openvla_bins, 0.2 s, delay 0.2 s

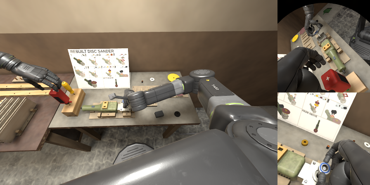R -90 58 609, -34 57 75, -4 -80 59, 12, tips 17 27 106, 18 64 108, 6 44 67, -10 41 60, -22 40 54. L -453 -20 494, 0 59 81, -100 -4 3, 62, tips 15 -8 124, 21 -85 125, 4 -86 125, -12 -86 122, -28 -88 109. Base. Head -17 53. Camera 640, 0 -59 -81

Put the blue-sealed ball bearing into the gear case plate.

128 134 138 128 128 128 25 128 128 128 128 128 128 128 128 128 128 128 128 128 128 128 128 128 128 128 128 128 166 128 128 128 128 128 128 128 128 128 128 128 128 128 128 128 128 128 128 128 128
